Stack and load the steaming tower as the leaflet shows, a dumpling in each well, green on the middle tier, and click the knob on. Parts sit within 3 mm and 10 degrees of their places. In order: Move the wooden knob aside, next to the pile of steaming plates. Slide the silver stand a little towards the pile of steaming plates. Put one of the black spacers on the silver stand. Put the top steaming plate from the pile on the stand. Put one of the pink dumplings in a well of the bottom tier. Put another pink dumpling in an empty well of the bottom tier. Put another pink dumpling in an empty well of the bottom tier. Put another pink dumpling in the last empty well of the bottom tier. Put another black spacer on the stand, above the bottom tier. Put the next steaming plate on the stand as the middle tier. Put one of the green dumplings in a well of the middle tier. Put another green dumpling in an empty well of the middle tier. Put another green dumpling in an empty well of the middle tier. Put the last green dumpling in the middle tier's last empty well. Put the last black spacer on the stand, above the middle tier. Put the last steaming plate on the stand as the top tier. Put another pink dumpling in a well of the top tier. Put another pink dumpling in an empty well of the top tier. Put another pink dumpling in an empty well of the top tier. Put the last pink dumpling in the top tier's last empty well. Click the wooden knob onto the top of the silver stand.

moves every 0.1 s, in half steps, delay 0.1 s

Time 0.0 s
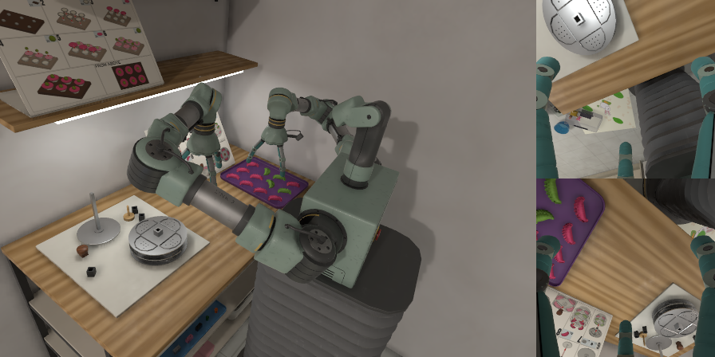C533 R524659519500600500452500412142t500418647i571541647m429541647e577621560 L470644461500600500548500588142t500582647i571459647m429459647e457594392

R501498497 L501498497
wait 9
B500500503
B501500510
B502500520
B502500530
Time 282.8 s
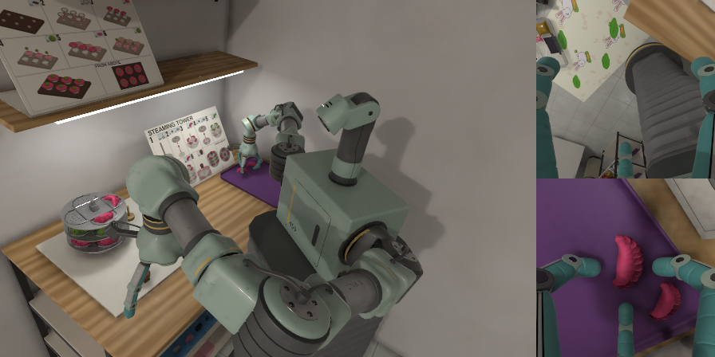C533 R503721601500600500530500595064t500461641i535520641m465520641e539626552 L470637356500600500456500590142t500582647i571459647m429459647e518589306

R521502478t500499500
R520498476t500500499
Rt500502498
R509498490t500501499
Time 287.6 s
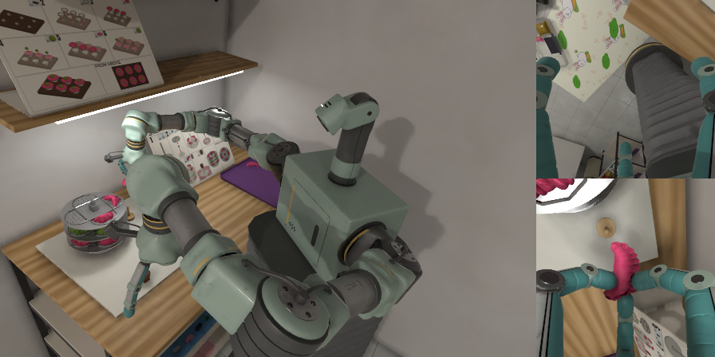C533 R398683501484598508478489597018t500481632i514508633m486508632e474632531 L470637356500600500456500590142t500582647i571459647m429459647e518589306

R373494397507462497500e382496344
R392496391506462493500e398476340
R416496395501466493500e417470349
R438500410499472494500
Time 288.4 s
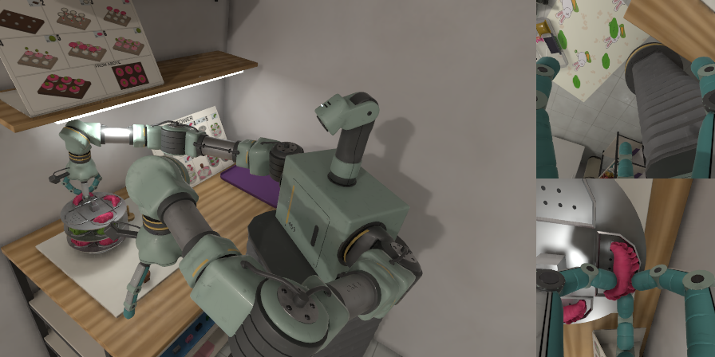C533 R370686474490599505448491585018t500481632i514508632m486508632e446630489 L470637356500600500456500590142t500582647i571459647m429459647e518589306

R503500497
hold
hold
hold
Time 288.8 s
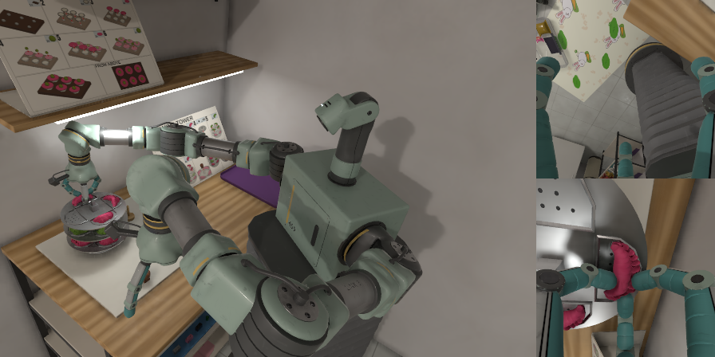C533 R370687474489599504448491585018t500481632i514508632m486508632e445631488 L470637356500600500456500590142t500582647i571459647m429459647e518589306

R506496499500496500500
R509496500500494500500
R512496501500492500500
R512496501500492500500
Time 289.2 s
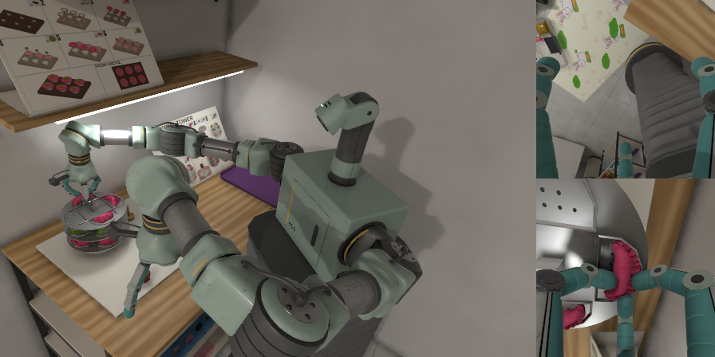C533 R370687474489599504446491584018t500481632i514508632m486508632e445631488 L470637356500600500456500590142t500582647i571459647m429459647e518589306

hold
R508496499500496500500
hold
hold
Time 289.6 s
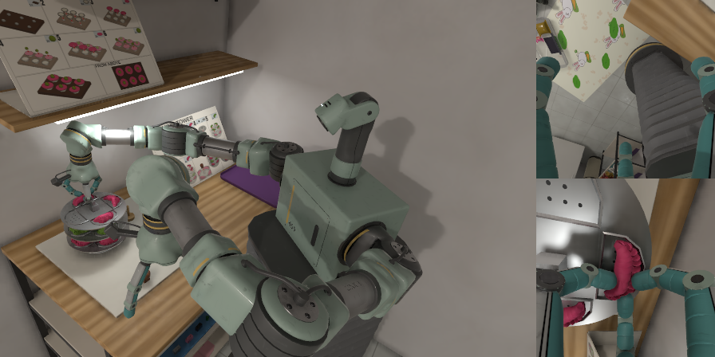C533 R371687474489599504443491582018t500481632i514508632m486508632e446631490 L470637356500600500456500590142t500582647i571459647m429459647e518589306

R504496500
hold
Rt500499500i501501500m499501500
Rt500494501i506503501m495504501
Rt500490501i511506501m490506501
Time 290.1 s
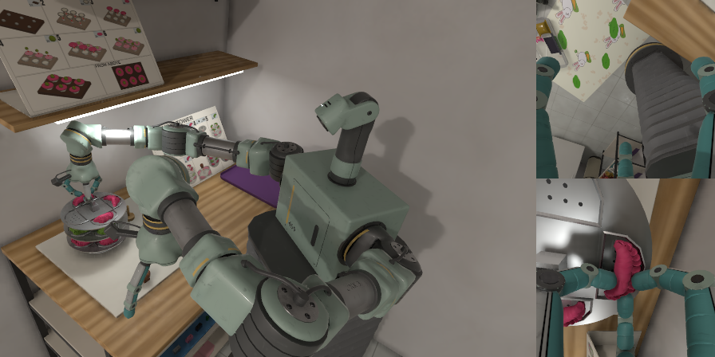C533 R371687474489599504443491582018t500481632i514508632m486508632e446631490 L470637356500600500456500590142t500582647i571459647m429459647e518589306

Rt500490500i511507500m489506500
hold
Rt500496500
R504490500t500496501i502501500m498501500
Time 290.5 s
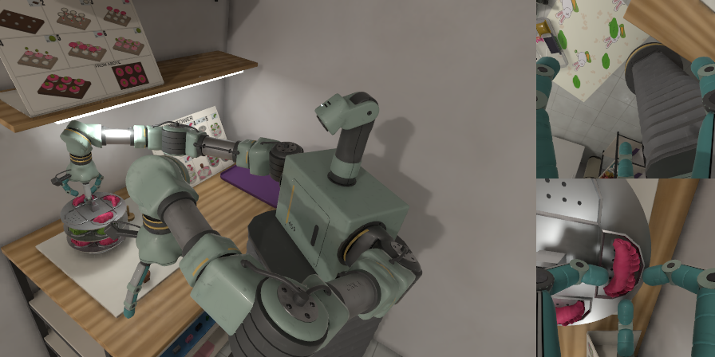C533 R371687475490599504443491582043t500471632i525515633m475514632e446631490 L470637356500600500456500590142t500582647i571459647m429459647e518589306

R503478507499500503500i501500500
R509472531497502503500
R518474564492506506500
R537482597488508508500t500501500
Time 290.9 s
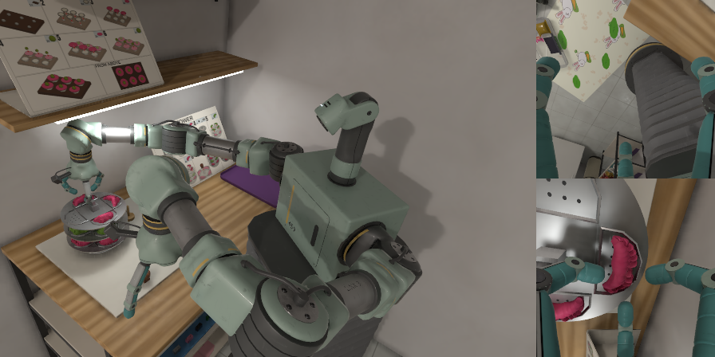C533 R371685476489599503444491582046t500468633i526515633m474515633e446630491 L470637356500600500456500590142t500582647i571459647m429459647e518589305

R560492624486512508500
R585496635488514508500
R607498632489516505500
R622498621490516502500
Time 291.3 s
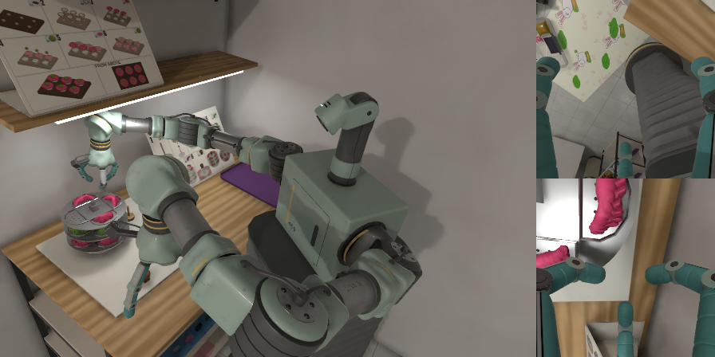C533 R378684494485599498449494586046t500469633i527515633m473515633e457631511 L470637356500600500456500590142t500582647i571459647m429459647e518589306

R632500610493518499500
R636502604495518498500
R639504600496520495500
R641506599498522495500
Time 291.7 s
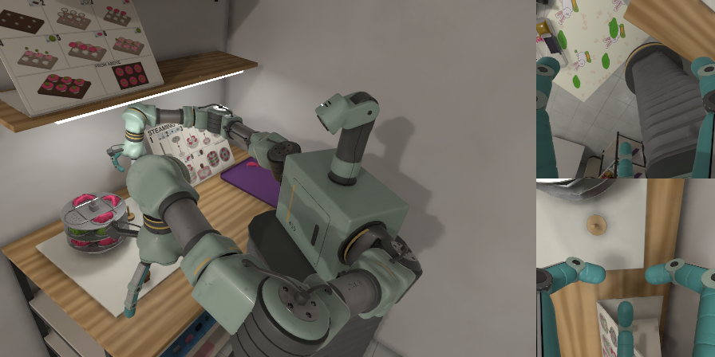C533 R399684513483598495458497591046t500469633i527515633m473515633e477628534 L470637356500600500456500590142t500582647i571459647m429459647e518589305

R643506598498524495500
R641508599499524494500
R640508602499524494500e618440539
R636510604501526493500e614452530
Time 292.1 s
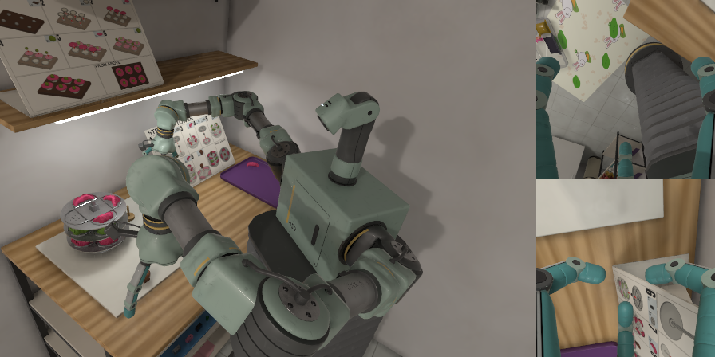C533 R421686529485599496470499595046t500469633i527515633m473515633e499616546 L470637356500600500456500590142t500582647i571459647m429459647e518589305

R633512607502526495500e611462523
R629512611504526494500e603466515
R627514617505524496500e596472510
R623514618505524496500e588482507
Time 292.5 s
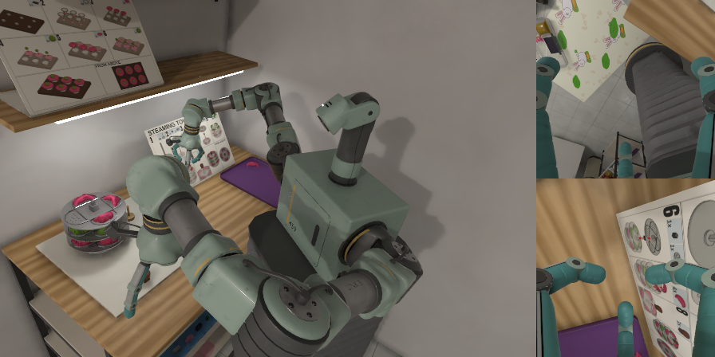C533 R443688546487599499484499599046t500469633i527515633m473515633e518608550 L470637356500600500456500590142t500582647i571459647m429459647e518589306

R620514622503524497500
R618512622503524497500
R617512625503524497500
R617512625503524497500e555506500
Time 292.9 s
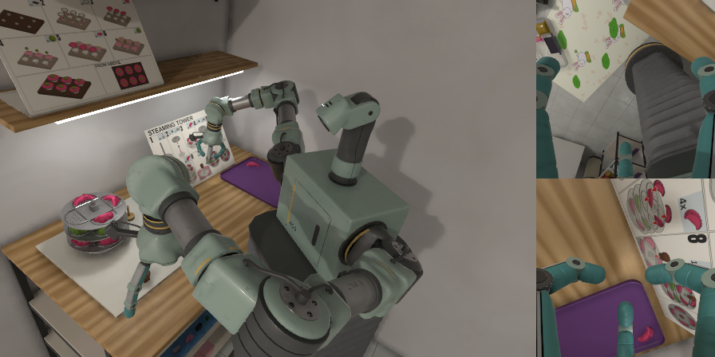C533 R466691569490599503499497600046t500469633i527515633m473515633e536605550 L470637356500600500456500590142t500582647i571459647m429459647e518589306

R617510625503524497500e548514500
R618510622500526496500e542524501
R620510622500526496500
R620512622499528494500
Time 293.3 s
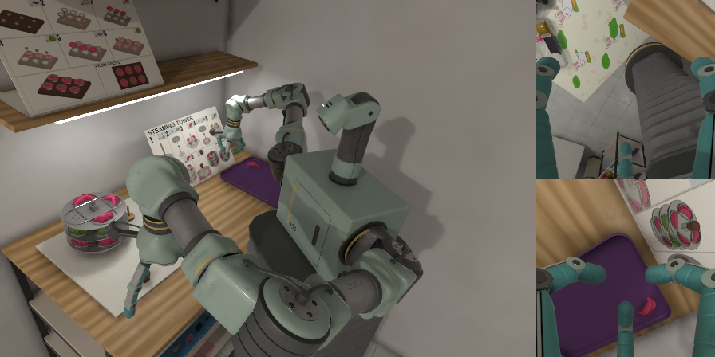C533 R482693587492600505511496599046t500469633i527515633m473515633e543607550 L470637356500600500456500590142t500582647i571459647m429459647e518589306

R617516621499528494500
R607520612499526494500
R592524599502524495500
R573524579502520495500
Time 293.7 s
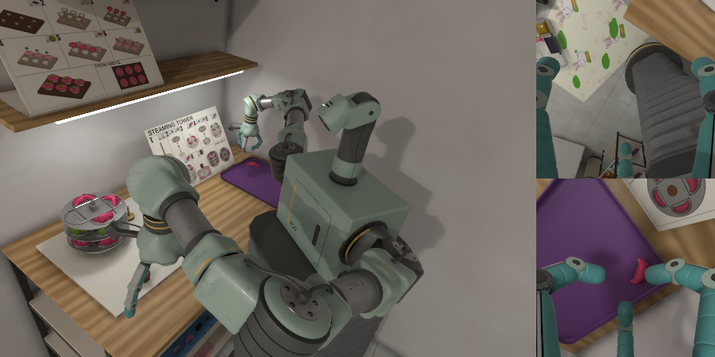C533 R502696606496600504527497596046t500469633i527515633m473515633e544613551 L470637356500600500456500590142t500582647i571459647m429459647e518589306

R552524558503514497500
R533518535501510497500
R519510518
hold
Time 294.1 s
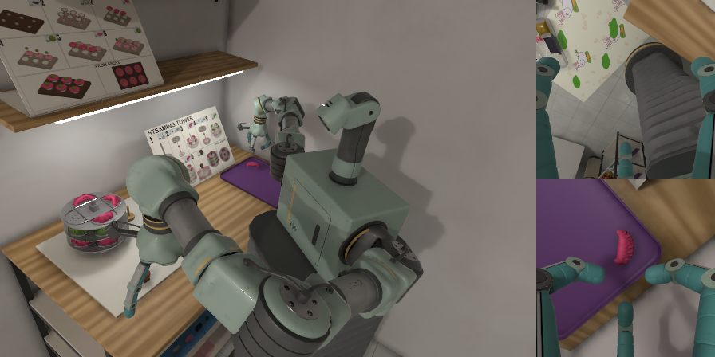C533 R512701617498600505536496593046t500469633i527515633m473515633e538622552 L470637356500600500456500590142t500582647i571459647m429459647e518589306

R504498500502500499500
hold
hold
hold
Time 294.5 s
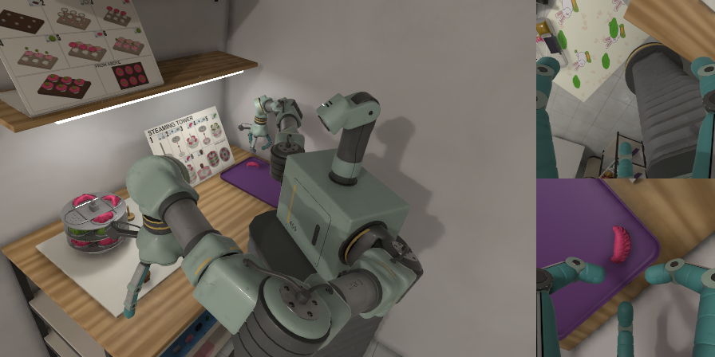C533 R512702618499600505536496593046t500469633i527515633m473515633e537623552 L470637356500600500456500590142t500582647i571459647m429459647e518589305

R504500498
R504508498e497518499 L504508498e497508503
R504524498e497534499 L504524498e497524503
R502542499e496550500 L504544498e496544502
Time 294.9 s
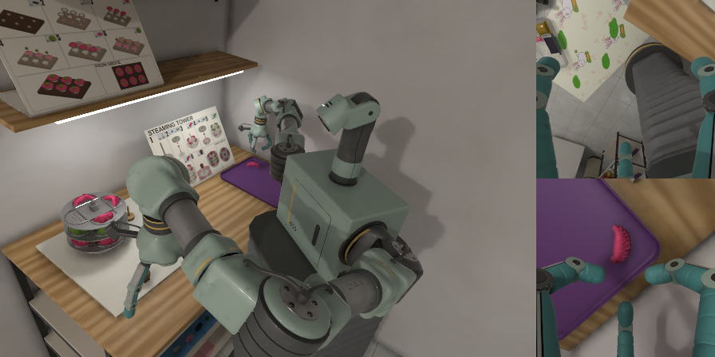C533 R513702618499600505536495593046t500469633i527515633m473515633e538623552 L470638356500600500456500590142t500582647i571459647m429459647e518589306

R502558499e492562501 L504558498e496558502
R502560499e494564501 L502562499e496560502
R501558497e494562501 L502558499e496558502
R502548499e496554500 L504550500e497552503
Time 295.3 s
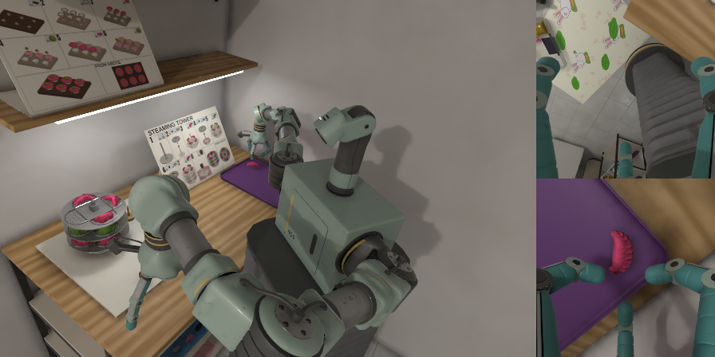C533 R513712618499600505536496593046t500469633i527515633m473515633e537632552 L470648356500600500456500590142t500582647i571459647m429459647e518598305

R504540498e498548501 L504540500e498546505
R504526498e498536501 L504528500e501536506
hold
hold
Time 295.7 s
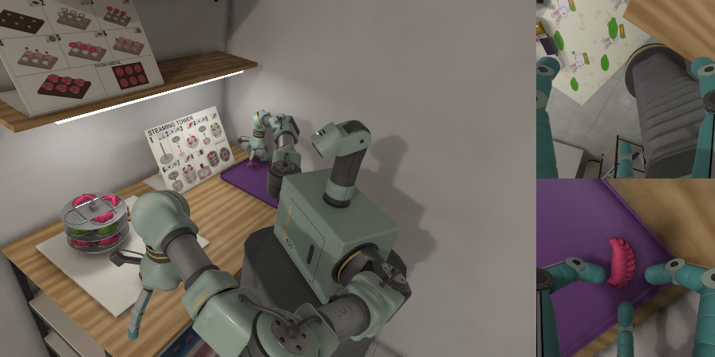C533 R513719618499600505536495593046t500469633i527515633m473515633e538640552 L470654356500600500456500590142t500582647i571459647m429459647e518606305

hold
hold
hold
hold
R506502493495500498500t500497502i505503505m495503505
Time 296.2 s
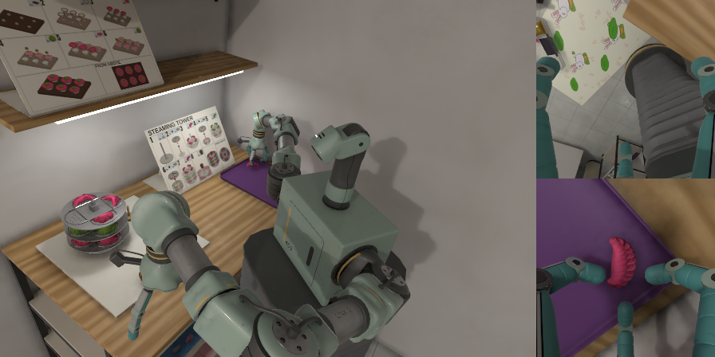C533 R513719618499600505536495593046t500469633i527515633m473515633e538641552 L470655356500600500456500590142t500582647i571459647m429459647e518607306

R510506489490502498500t500494507i508505509m492505509 L504498498
R510512487490502498500t500492508m493504508
R510514487t500492507
R510512483t500497503
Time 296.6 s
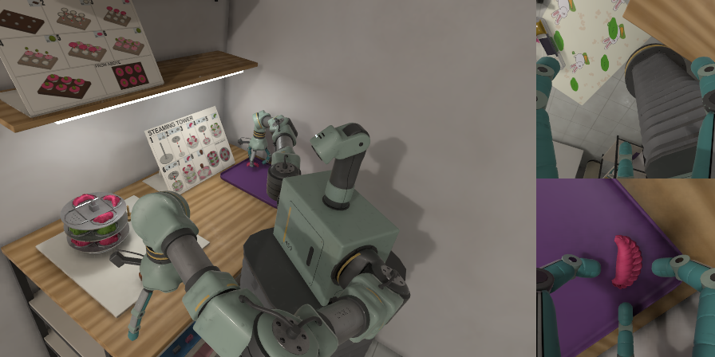C533 R514721617500600501537499593063t500461641i534520641m466520641e536642552 L470655356500600500456500590142t500582647i571459647m429459647e518607306

R514506476498500501500t500497502
R516500473t500501499
R516498473
R511498480
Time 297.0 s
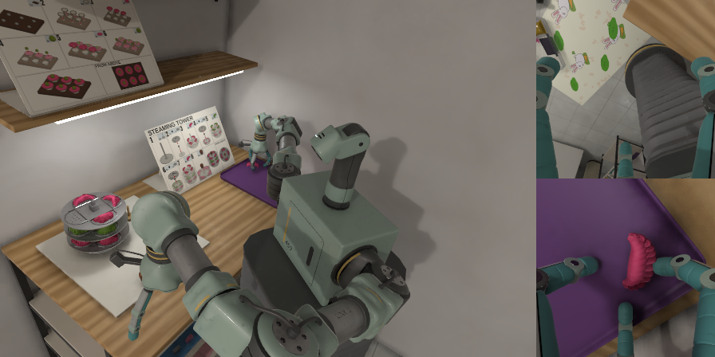C533 R515722613500600500537500593065t500459643i535520642m465520642e540641552 L470655356500600500456500590142t500582647i571459647m429459647e518606306

hold
hold
hold
hold
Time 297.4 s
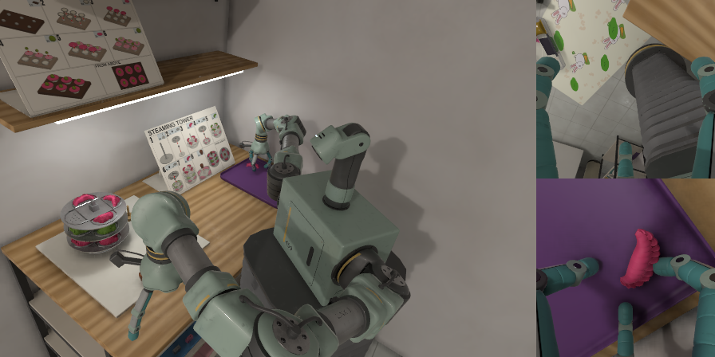C533 R516722612500600500537500593064t500460642i535521642m465520642e544639551 L470655356500600500456500590142t500582647i571459647m429459647e518606306

hold
R498500501500504500500t500504497i493495491m508496491
R494504505500510500500t500512491i489493491m511494491
R491506509500514500500i490494493m510494493
R491506510500516500500t500507495i491495498m508495498
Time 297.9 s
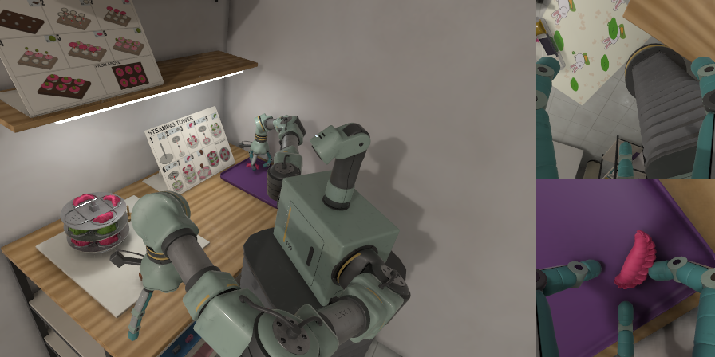C533 R515722612500600500539500592050t500466638i528516635m472516635e543640552 L470655356500600500456500590142t500582647i571459647m429459647e518607306

R491506510500516500500t500503498i495497499m505497499
R491506510500514500500t500503499i495497499m505497499
R491508510500514500500t500505500i496497500m504498500
R491506509501514502500t500507500
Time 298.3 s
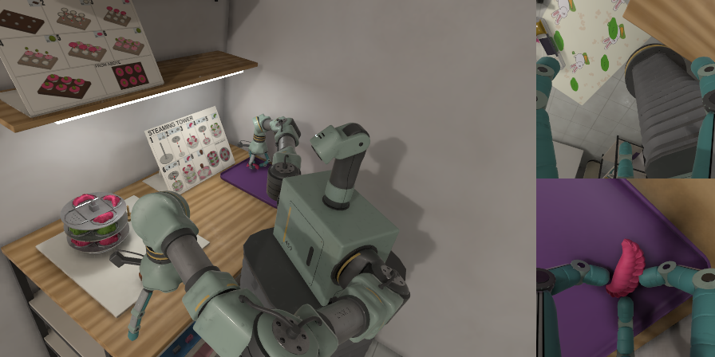C533 R514724614500600500547500588033t500473633i520512633m480511633e538643552 L470655356500600500456500590142t500582647i571459647m429459647e518607306

R494504507t500505500i498499500m502499500
Rt500499499
R500500500502502499500t500501499i496498498m505497498
Ri495497498
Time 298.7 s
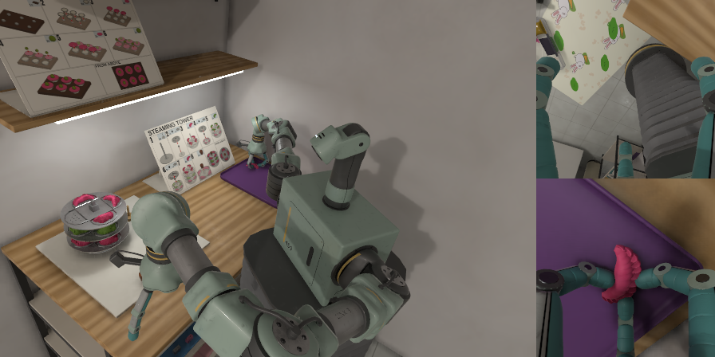C533 R512725615500600500552500585025t500479633i517510633m483510633e535645552 L470655356500600500456500590142t500582647i571459647m429459647e518607306

Rt500502499
R504494498500500500500t500502500m503498499
R501480497t500501500i499499500m501499500
R498464490500502500500
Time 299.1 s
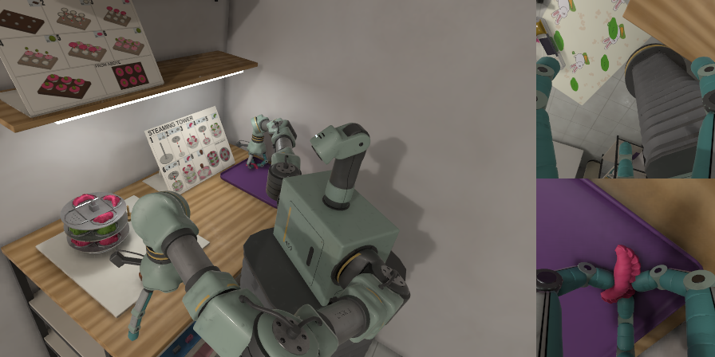C533 R512725615500600500552500585019t500479632i513508631m486508631e535645552 L470655356500600500456500590142t500582647i571459647m429459647e518607306

R482454471500508500500t500501500
R464450444501514502500
R442452414503522501500e546420490
R425456391503528501500e536420488
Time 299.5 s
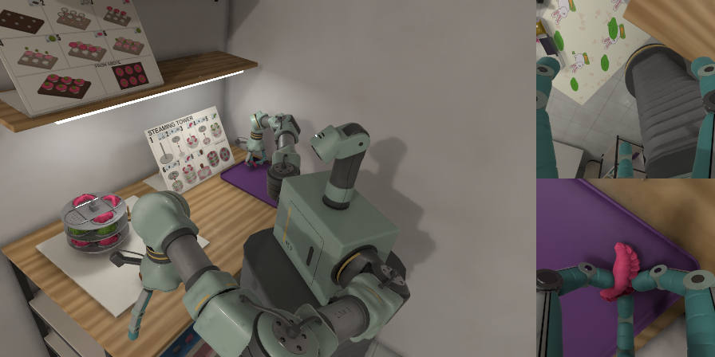C533 R510719612500600500555500583019t500480632i513508632m486508632e539637552 L470655356500600500456500590142t500582647i571459647m429459647e518607306

R411464375504534500500e517428488
R404472368503540501500e495436489 L502498499
R401480362503544503500i500500501e480454494
R401484362503548503500e467464495
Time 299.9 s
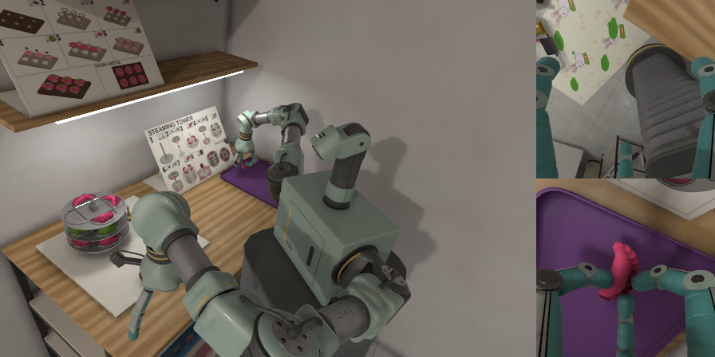C533 R496713594501600503569497572019t500480632i513508632m486508632e543624550 L470655356500600500456500590142t500582647i571459647m429459647e518606306

R401486362502552504500e457476497
R401486362500556504500e443486499
R402486364498562505500e439498501
R406486369496566506500e437508502
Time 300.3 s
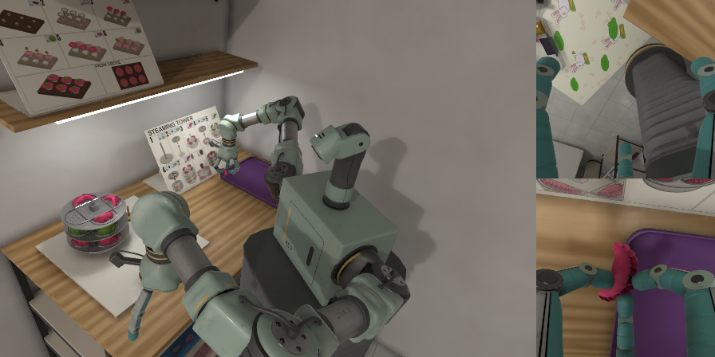C533 R478711572500600505586497550019t500480632i514508633m486508632e538619549 L470655356500600500456500590142t500582647i571459647m429459647e518606306

R433488403496552506500
R464492444
hold
hold
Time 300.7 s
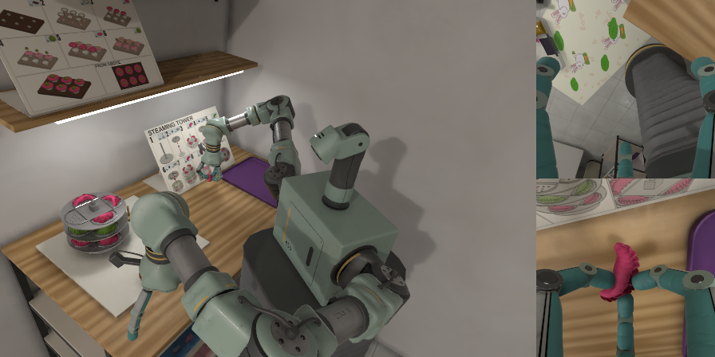C533 R465710555499600504597500522019t500480632i514508633m486508632e530620550 L470655356500600500456500590142t500582647i571459647m429459647e518606306

hold
hold
hold
hold
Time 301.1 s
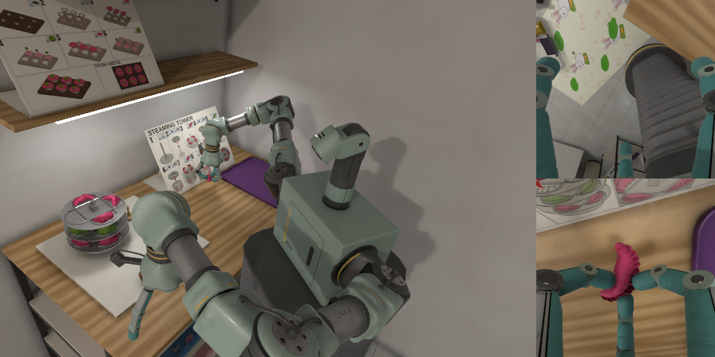C533 R465710554498600503598501521019t500480632i514508633m486508632e530620550 L470654356500600500456500590142t500582647i571459647m429459647e518606306

R500498500
hold
hold
hold
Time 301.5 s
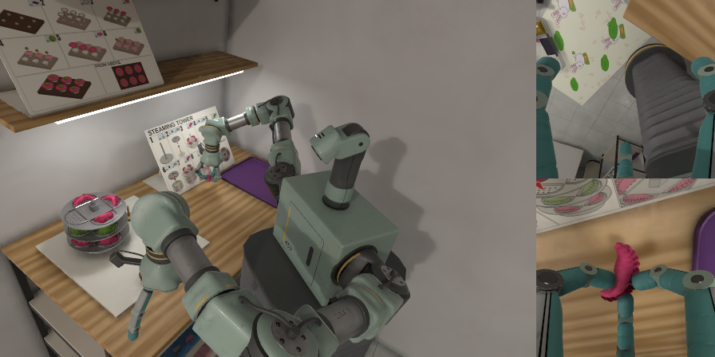C533 R465710554498600503598501521019t500480632i514508633m486508632e529620550 L470655356500600500456500590142t500582647i571459647m429459647e518606306

R470490457498526501500
R437482414495554504500
R413474379493576508500e429530499
R406470369491584509500e422542498
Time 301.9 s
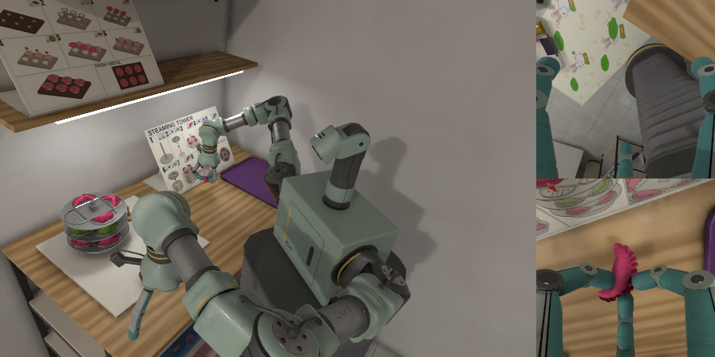C533 R458709546498600502600502504019t500480632i514508633m486508632e523622550 L470654356500600500456500590142t500582647i571459647m429459647e518606306

R406464369489588509500
R410460372489590509500
R415454374489592509500
R418450375488592508500
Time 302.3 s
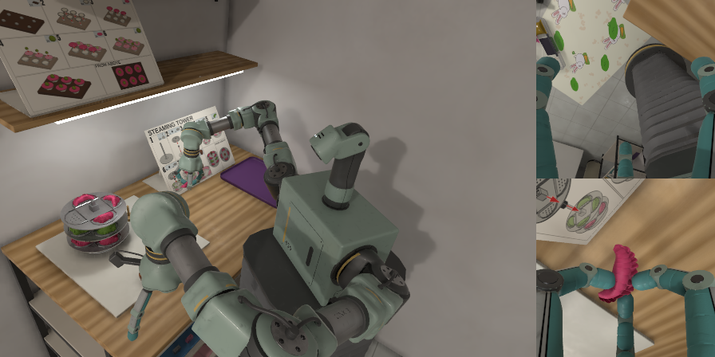C533 R444704528494600499592506462019t500480632i514508633m486508632e513627549 L470655356500600500456500590142t500582647i571459647m429459647e518606306

R418446375487592506500
R420444376489590505500
R421442377489590505500
R424442379489592505500
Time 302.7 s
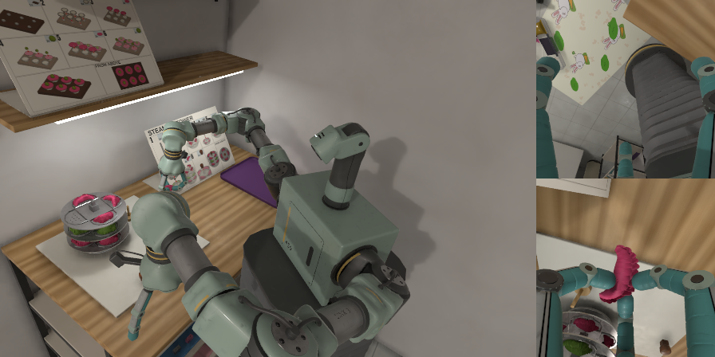C533 R430696508489599497561505421019t500480632i514508633m486508632e497635545 L470655356500600500456500590142t500582647i571459647m429459647e518606306

R426442380488592503500
R430442378488592503500
R430442378490590502500e377532395
R429446376492590501500e379514381
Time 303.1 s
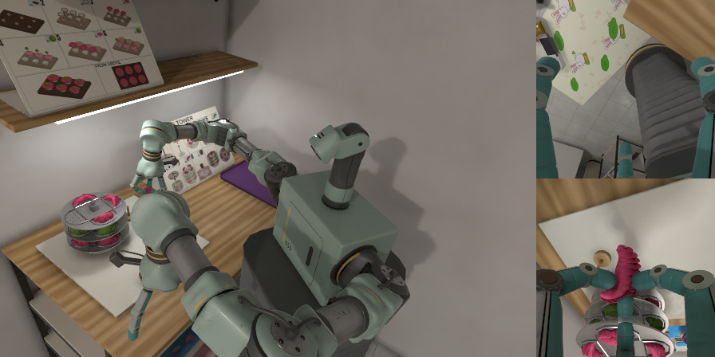C533 R416687488486599498514500401019t500480632i514508633m486508632e477644534 L470655356500600500456500590142t500582647i571459647m429459647e518606306

R428450372493590499500e386490373
R422458369496590500500e396466365 Le496504502
R413472368498586501500i503502500m497502501e405452356 Le496504502
R405486376500580504500e418448350 Le496504502
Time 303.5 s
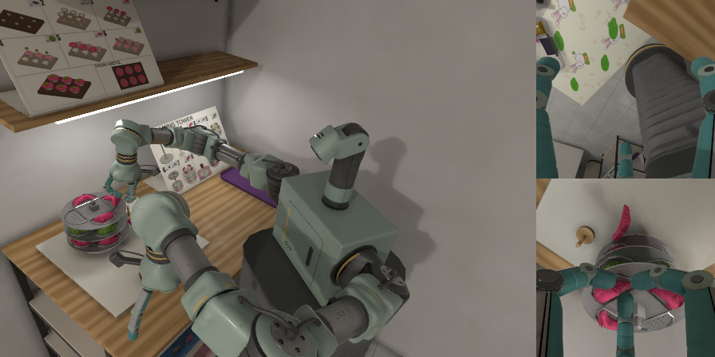C533 R404680468486599501463496407018t500480632i514508633m487507632e459644515 L470655356500600500456500590142t500582647i571459647m429459647e518606306

R429494414500554504500
R461496456500530504500
R488498488
hold
